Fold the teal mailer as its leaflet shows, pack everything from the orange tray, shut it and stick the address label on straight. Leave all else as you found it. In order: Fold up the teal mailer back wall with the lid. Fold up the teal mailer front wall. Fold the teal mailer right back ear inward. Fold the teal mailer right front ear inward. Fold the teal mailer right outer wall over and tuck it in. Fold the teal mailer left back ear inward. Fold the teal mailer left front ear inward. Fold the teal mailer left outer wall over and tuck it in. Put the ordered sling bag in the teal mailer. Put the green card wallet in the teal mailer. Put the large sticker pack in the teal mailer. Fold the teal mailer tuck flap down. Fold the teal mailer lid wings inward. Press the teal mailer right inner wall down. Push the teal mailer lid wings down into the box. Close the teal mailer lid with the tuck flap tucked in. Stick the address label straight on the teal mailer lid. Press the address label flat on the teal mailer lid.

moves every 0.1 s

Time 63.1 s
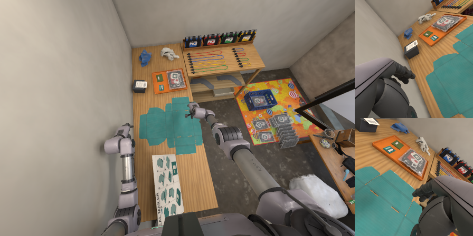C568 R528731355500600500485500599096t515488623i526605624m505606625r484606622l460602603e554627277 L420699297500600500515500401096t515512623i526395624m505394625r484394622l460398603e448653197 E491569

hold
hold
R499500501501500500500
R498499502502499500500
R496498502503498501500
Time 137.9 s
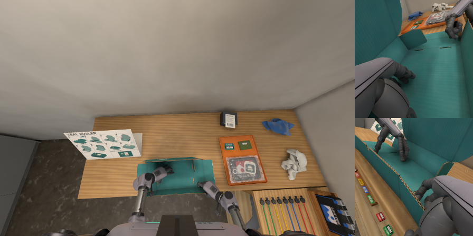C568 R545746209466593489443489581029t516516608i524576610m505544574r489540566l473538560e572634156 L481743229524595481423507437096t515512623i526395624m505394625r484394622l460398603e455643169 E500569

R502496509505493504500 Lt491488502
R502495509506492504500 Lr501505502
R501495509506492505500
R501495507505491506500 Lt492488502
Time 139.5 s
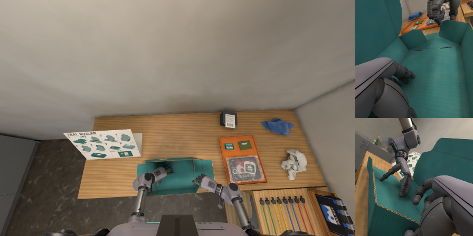C568 R535730222453587517423451540029t516516609i524576610m505544574r489540566l473538560e577636160 L481743229525595481423507436096t515512623i526395624m505394625r484394622l460398603e455643169 E500569

R485495504507493503500t500502499
R481496504504490503500
R477497502502490502500
R475499499501490501500
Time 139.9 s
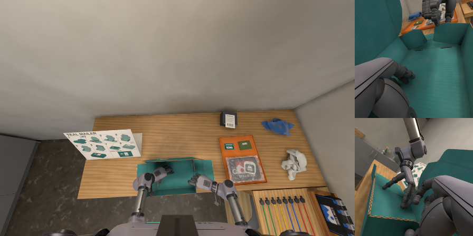C568 R527729223448584515420446527028t515517608i524576610m505544574r489540566l473538560e572638163 L481743229525595481423507436096t515512623i526395624m505394625r484394622l460398603e455643169 E500569

R476500496497491499500 Lt493489502
R479501494493493497500
R483501493491494496500
R487502492491495495500t500501501
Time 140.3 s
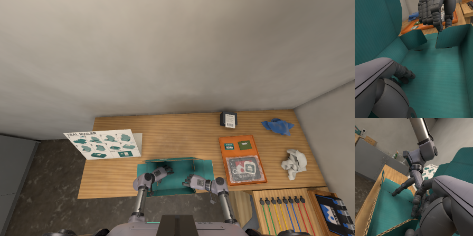C568 R518729220451587501415452523028t515517608i524576610m505544574r489540566l473538560e562640163 L481743229525595481423507436096t515512623i526395624m505394625r484394622l460398603e455643169 E500569

R487503490491495496500
R486503487490494497500t500500501
R485504486490494497500 Lr500502501
R485505487491495497500
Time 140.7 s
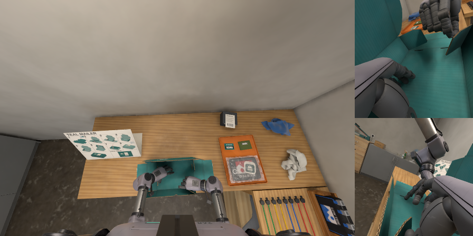C568 R512731214456589485411459522028t515517609i524576610m505544574r489540566l473538560e553641164 L481743229525595481423507436096t515512623i526395624m505394625r484394622l460398603e455643169 E500569

R486506487492496498500
R489507488493497499500
R493504492t500500499
hold
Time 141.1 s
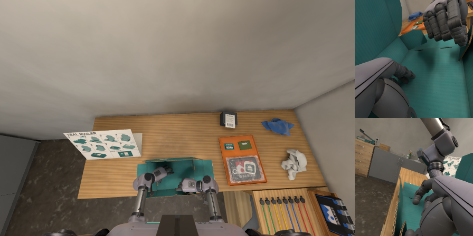C568 R508733210458588477410462522028t515517608i524576610m505544574r489540566l473538560e547641166 L481743229525595481423507436096t515512623i526395624m505394625r484394622l460398603e455643169 E500569

Rt501499499
R501500501 Lt494489502
R505498506502501500500t501499500
R510495511505502501500 Lr500502501
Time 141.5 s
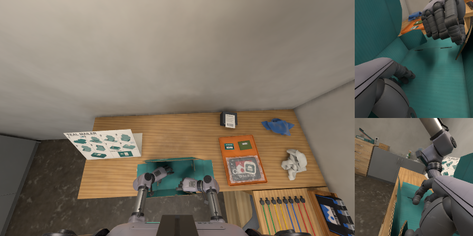C568 R510732212457588479410462522029t516516608i524576610m505544574r489540566l473538560e548641166 L481743229525595481423507437096t515512623i526395624m505394625r484394622l460398603e455643169 E500569

R514493511508504502500
R516493511510505502500 Lt494490502
R517494510510506503500
R516494510510506504500t500500501
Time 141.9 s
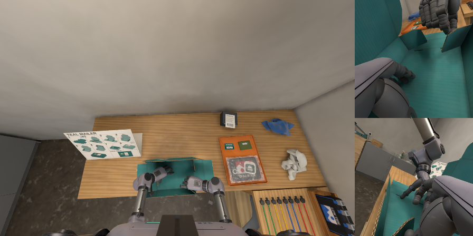C568 R516729217453588495414455523029t516516608i524576610m505544574r489540566l473538560e556640163 L481743229525595481423507437096t515512623i526395624m505394625r484394622l460398603e455643169 E500569

R516495507510506504500
R514497505509506504500 Lr500501501
R509498503506504503500
hold
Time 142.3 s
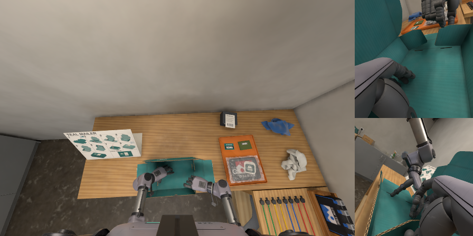C568 R521728220449586508417449523029t516516609i524576610m505544574r489540566l473538560e564638161 L481743229525595481423508436096t515512623i526395624m505394625r484394622l460398603e455643169 E500569

hold
Lr500501500
R501500501
R508500502503502501500
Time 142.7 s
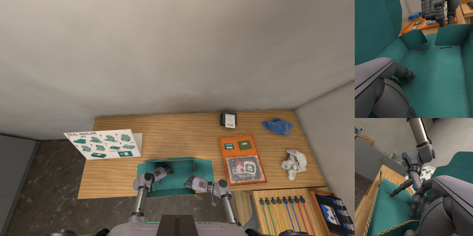C568 R521728220449585508418448523029t516516609i524576610m505544574r489540566l473538560e565638161 L481743229525595481423507437096t515512623i526395624m505394625r484394622l460398603e455643169 E500569

R516499503505505502500
R520499502503507502500
R518500501500507500500
R515496501499507499500
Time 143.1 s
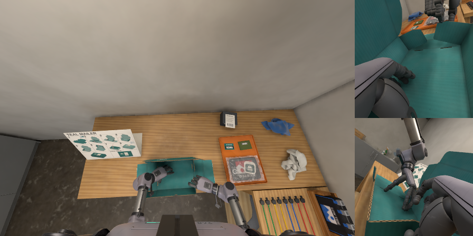C568 R528727221449584515420446528029t516516609i524576610m505544574r489540566l473538560e573637160 L481743229525595481423507437096t515512623i526395624m505394625r484394622l460398603e455643169 E500569

R512491500500506499500
R507493500
R502498500500501500500
hold
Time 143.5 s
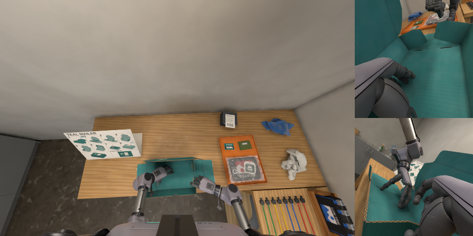C568 R532725221450585518422447533029t516516609i524576610m505544574r489540566l473538560e576634158 L481743229525595481423507437096t515512623i526395624m505394625r484394622l460398603e455643169 E500569

hold
R500499490501500499500
R499499478502499498500 Lr500501501
R498501464504497498500
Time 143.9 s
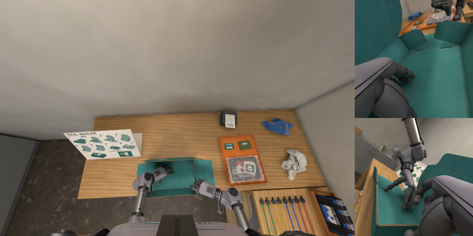C568 R531725215452585519420448531029t516516609i524576610m505544574r489540566l473538560e576632155 L481743229525595481423507437096t515512623i526395624m505394625r484394622l460398603e455643169 E500569

R496505459506496498500
R492515461506495499500
R486523471505493501500
R483521488503494503500 Lr500501500
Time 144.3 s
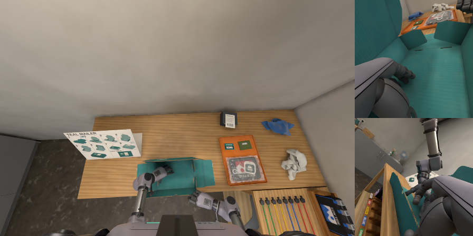C568 R526732200450584522418446520029t516516609i524576610m505544574r489540566l473538560e572631152 L481743229525595481423507437096t515512623i526395624m505394625r484394622l460398603e455643169 E500569

R484514502501495503500 Lr500501500
R490504510 Lr500501500
R497495512 Lr500500501
R500492513
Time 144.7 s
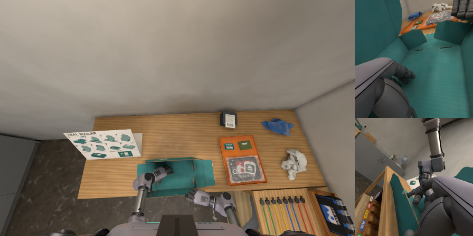C568 R523732204447582521419444517029t516516609i524576610m505544574r489540566l473538560e568635156 L481743229525595481423507437096t515512623i526395624m505394625r484394622l460398603e455643169 E500569

R499492514500500500500
R499494516
R499496515t499501499
R500498510 Lr500500499
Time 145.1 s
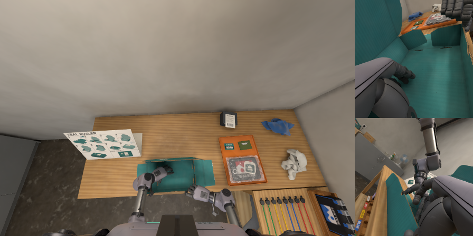C568 R522730210447582521419444517029t516516609i524576610m505544574r489540566l473538560e568635157 L481743229525595481423507437096t515512623i526395624m505394625r484394622l460398603e455643169 E500569

hold
hold
hold
R500500496
R501501492 Lr500501501
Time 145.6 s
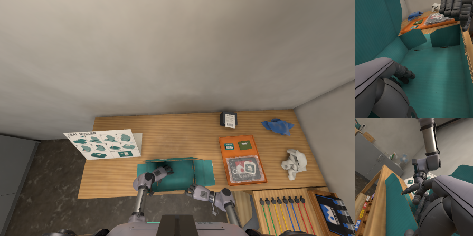C568 R522730210447582521419444517029t516516608i524576610m505544574r489540566l473538560e568635157 L481743229524595481423507437096t515512623i526395624m505394625r484394621l460398603e455643169 E500569

R501503489t499500500
R501505488
R501507487
R501508486
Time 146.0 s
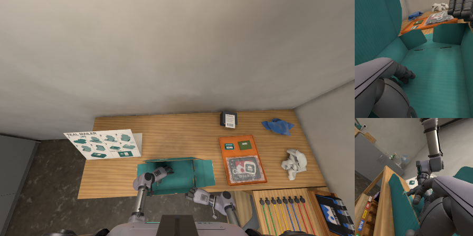C568 R523732205447582521419444517028t515516608i524576610m505544574r489540566l473538560e568635156 L481743229524595481423507437096t515512623i526395624m505394625r484394621l460398603e455643169 E500569

R501505491t501500500 Lr500501501
R501502497
hold
hold
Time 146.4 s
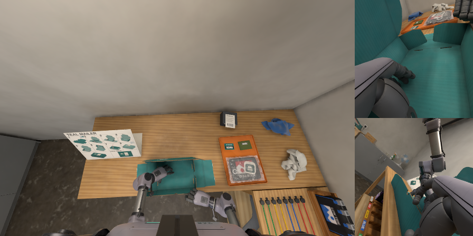C568 R523733202447582521419444517029t516516608i524576610m505544574r489540566l473538560e568635156 L481743229525595481423507437096t515512623i526395624m505394625r484394622l460398603e455643169 E500569

R509495501500498497500
R521489503501496494500
R534488507500493491500 Lt494491502r500501501
R542490513500492488500
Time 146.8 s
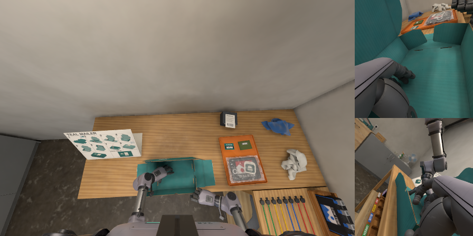C568 R534729204455588518412453510029t516516608i524576610m505544574r489540566l473538560e574632154 L481743229525595481423507437096t515511623i526395624m505394625r484393622l460398603e455643169 E500569

R546496521499492486500
R543504526497493485500
R540512531496494485500
R538516535496495485500
